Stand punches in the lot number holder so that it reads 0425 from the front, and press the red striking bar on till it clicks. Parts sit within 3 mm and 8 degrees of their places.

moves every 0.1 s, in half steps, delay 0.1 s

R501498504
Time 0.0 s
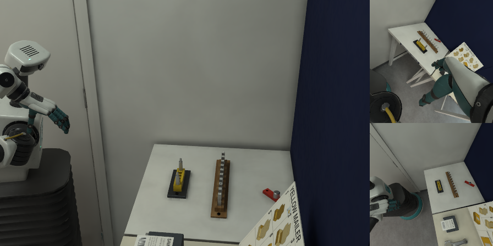C529 R390684581500600500599500515096t515488623i521606624m504606625r487607622l472604602e324676525

R499494504
R499484502e504492493
R497468503e501476491
R497456503499500498500e501460489
R497448503e498450492
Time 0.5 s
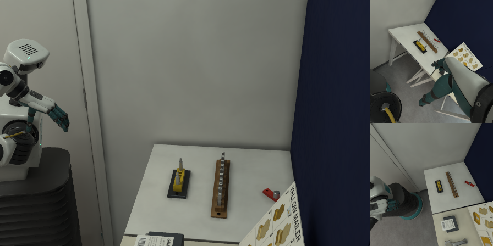C529 R389680581500600500599500515096t515488623i521606624m504606625r487607622l472604602e322670525

R499440502e493442498
R501442504e493442498
R503446503e498448494
R503452503e501454491
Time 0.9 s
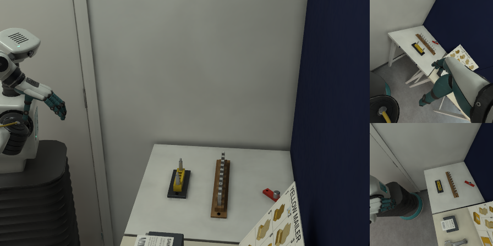C529 R389670581501600500599499515096t515488623i521606624m504606625r487607622l472604602e320661526

R503456503e505456488
R501454504e501452491
R502452506e501452491
R504450505e502452493
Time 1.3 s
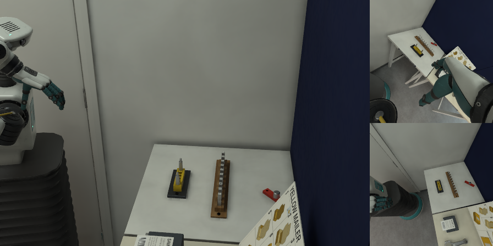C529 R389660581501600500599499515096t515488623i521606624m504606625r487607622l472604602e318647525

R504454505e505454490
R503452503e504452493
R503452503e506454492
R506452505e504454493
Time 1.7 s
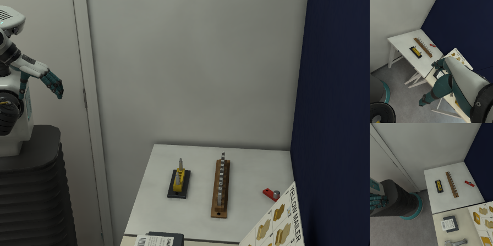C529 R389650581501600500599499515096t515488623i521606624m504606625r487607622l472604602e317636525

R506454505e506454492
R506458505501500502500e511458488
R503470503e517472480
R503484503e516488483
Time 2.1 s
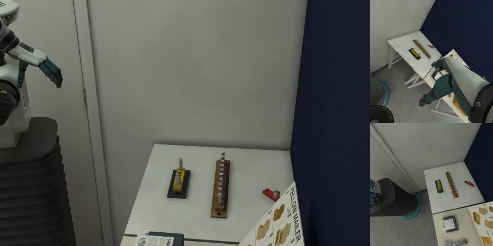C529 R389643581501600500599499515096t515488623i521606624m504606625r487607622l472604602e317628525

R503494503
hold
hold
hold
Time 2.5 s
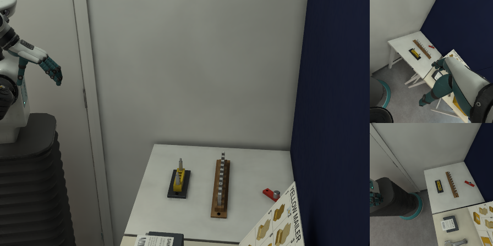C529 R390641581500600501599500515096t515488623i521606624m504606625r487607622l472604602e319626523

hold
B500499502
B501496513
B504491530
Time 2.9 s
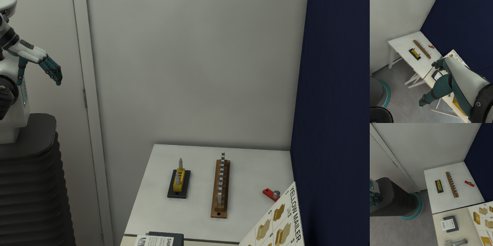C529 R390641581500600500599500516096t515488623i521606624m504606625r487607622l472604602e321626522

B506486546
B508482558
B509480565
B508480564
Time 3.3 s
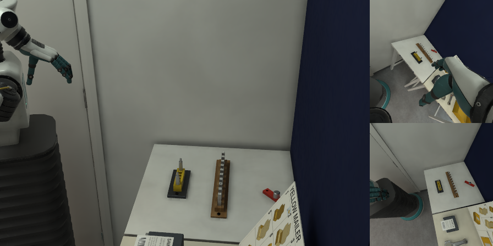C529 R399641583500600500596500527096t515488623i521606624m504606625r487607622l472604602e337627516

R499496509 B507483556
B505487542
B503493524
hold
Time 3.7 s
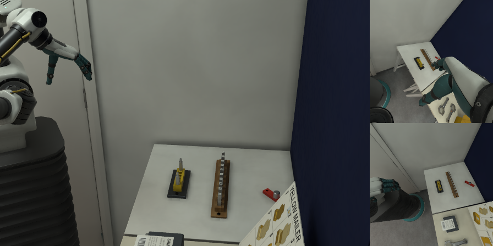C529 R412641587500600500590500543096t515488623i521606624m504606625r487607622l472604602e360625512

hold
hold
hold
hold
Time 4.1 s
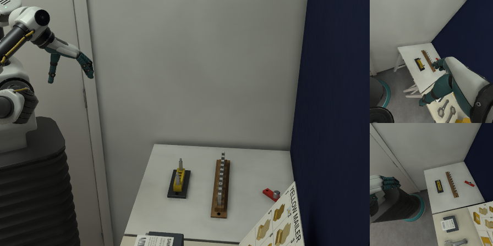C529 R411641588500600500590500544096t515488623i521606624m504606625r487607622l472604602e361626512

hold
hold
hold
hold
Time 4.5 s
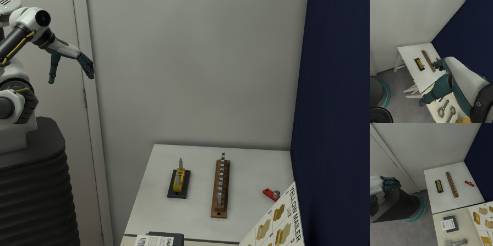C529 R412641588500600501590500544096t515488623i521606624m504606625r487607622l472604602e361626512

Rm500499500
Ri498500500m500485500r500492501l500499501
Ri496500500m500453485r500462496l502480507
Ri495500500m501445465r502437471l505448498
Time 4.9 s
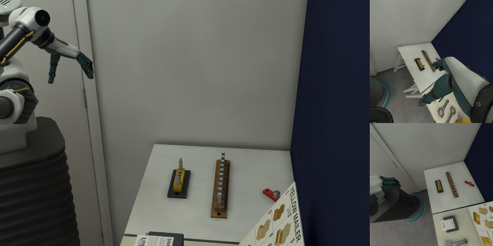C529 R412641588500600500590500544096t515488623i521606624m504602625r487605622l472604602e361626512

Rm502459453r502447450l507438471
Ri498500500m502483465r502475452l505460452
Rl502487464
Rr501500492l500500483
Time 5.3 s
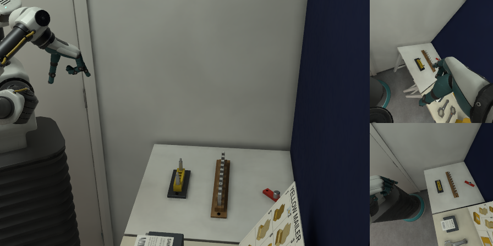C529 R412641588500600501590500544071t515488623i516605624m506544577r489540571l479538569e361626512

Rr501500498
Rm500500499r500500498l500501497
R502498506l501501499
R503496510502500501500
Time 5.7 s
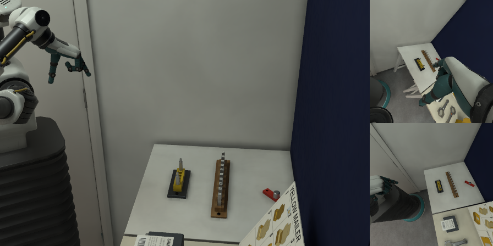C529 R412641588500600501590500544072t515488623i515606624m506543575r490540566l478539560e361626512

R504496511506498505500
R505494515510498505500
R505496517511496507500
R504494520512496507500
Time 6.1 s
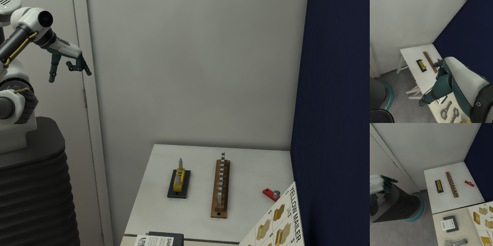C529 R412641590497600506589500545072t515488623i515606624m506543574r490540566l479539560e365627511

R505492524515496508500
R506490525518496511500
R506490527521496514500
R507490529522496516500
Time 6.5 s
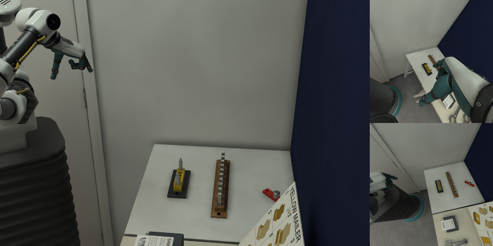C529 R413639594489598518588501548072t515488623i515606624m506543574r490540566l479539560e372630510

R507490531524496518500
R508486533525496520500
R506484534528494523500
R509482535528494525500
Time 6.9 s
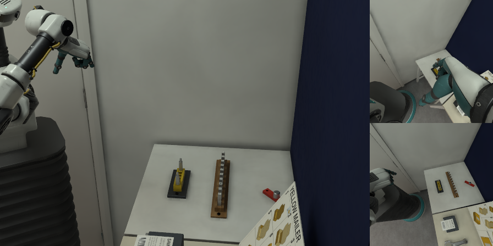C529 R414638600477592531586504550072t515488623i515606624m506543574r490540566l479539560e379633509

R511480534532494528500
R512476534533496532500
R512474532534494536500
R516474531534494538500
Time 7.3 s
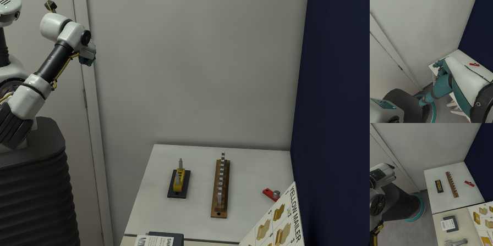C529 R415633607455574551582511556072t515488623i515606624m506543574r490540566l479539560e393642509

R519472528536494541500
R522470525535496546500
R526468523535494548500
R529468520534494550500
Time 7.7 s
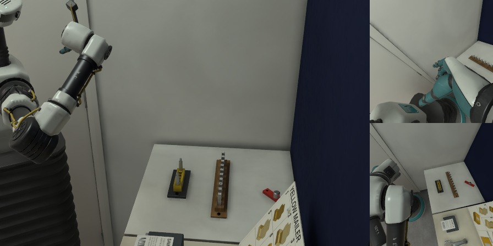C529 R418626611435543563575521563072t515488623i515606624m506543574r490540566l479539560e407655512

R534468517535492554500
R543470512535492558500
R551474510535492560500e555598544
R556478506534490563500e551602551
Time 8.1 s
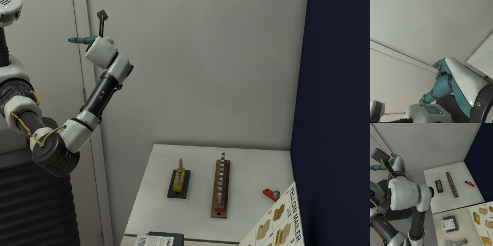C529 R424620613424504565563531572072t515488623i515606624m506543574r490540566l479539560e414666516

R564482504532488565500
R571490501531486568500
R577500499532486572500
R582510496533484574500
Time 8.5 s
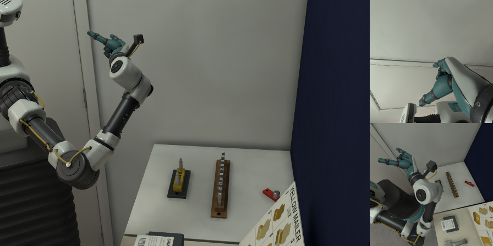C529 R438616612428456554540537584072t515488623i515606624m506543574r490540566l479539560e424687529

R586520493531482574500
R592532493531480574500
R595546496531478574500
R596558498532476576500
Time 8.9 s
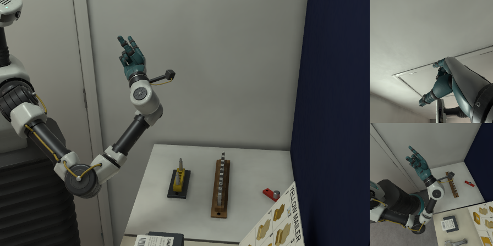C529 R460621609462412529506529596072t515488623i515606624m506543574r490540566l479539560e423710544

R600572499533472580500
R607586501536470589500
R622598502537464602500
R631604504536460610500
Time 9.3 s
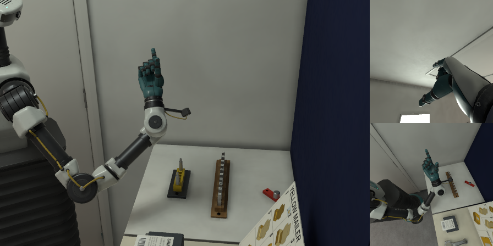C529 R484638608518402503476499597072t515488623i515606624m506543574r490540566l479539560e416727560

R629600505536456610500
R616590504534458605500
R603582502534460598500
R590576502534462592500
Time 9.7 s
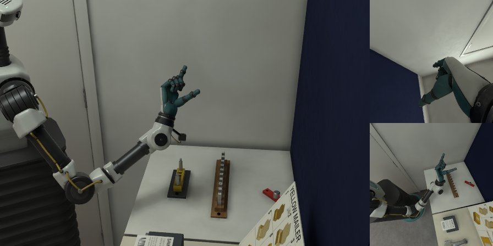C529 R508657609574433498465459584072t515488623i515606624m506543574r490540566l479539560e412732567

R576572502535466588500
R565568501536470583500
R553566503537472581500
R544564506538476576500
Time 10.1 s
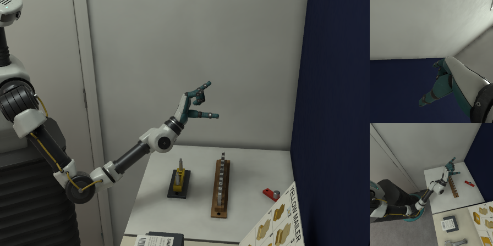C529 R525675609599486509484424563072t515488623i515606624m506543574r490540566l479539560e412732568

R535562506538478576500
R527562506539482574500
R517560507538486570500
R509560508537490568500
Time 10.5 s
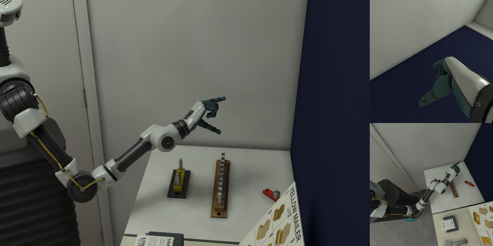C529 R532693612589537528525411537072t515488623i515606624m506543574r490540566l479539560e415730567

R500554508537492566500
R494550508536494564500
R490548507533498561500
R487546506530500558500
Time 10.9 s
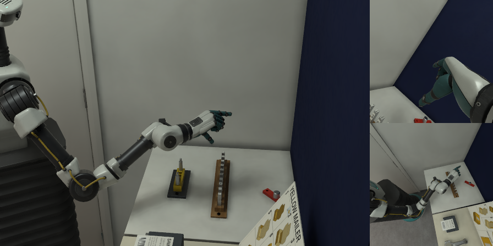C529 R531705614565562544562423518072t515488623i515606624m506543574r490540566l479539560e416729567

R483542507528502556500
R481536508526502553500
R481532506523504549500
R480530504520504546500
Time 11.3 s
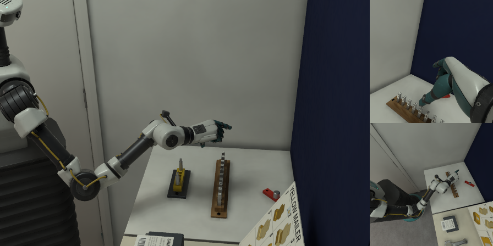C529 R527714615540572556586449504072t515488623i515606624m506543574r490540566l479539560e418727566

R478526505519506542500
R478522505516506539500
R480518504515506535500
R482516503512506532500
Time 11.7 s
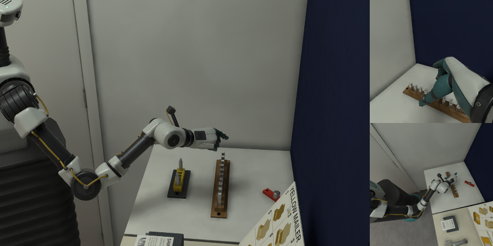C529 R523720616522574564597475496072t515488623i515606624m506543574r490540566l479539560e419726565

R482514503511506528500
R484512503507506523500
R486508502506504519500
R486506502505504517500
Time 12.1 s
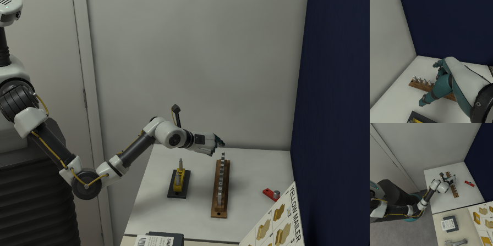C529 R520723617512573568599492491072t515488623i515606624m506543574r490540566l479539560e419726565

R490504501504504513500
R492500500503502510500
R494498502
hold
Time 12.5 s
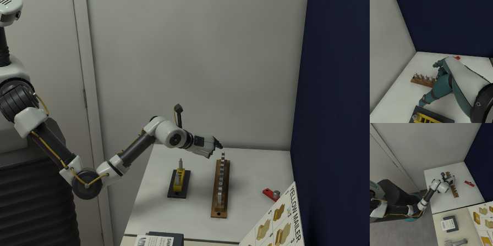C529 R518724617508572569599500489072t515488623i515606624m506543574r490540566l479539560e420726565

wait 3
R494494502
R494492502
hold
hold
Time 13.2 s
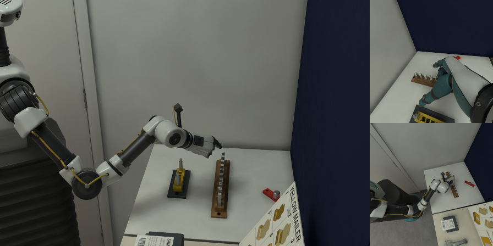C529 R518723617508572569599500489072t515488623i515606624m506543574r490540566l479539560e420726565

hold
R506502506496502501500t500508502i500493502
R517510516490502501500t500512501i500489501
R535524531480502502500t500512501i500487501
R548536542472502504500t500511500i500488500
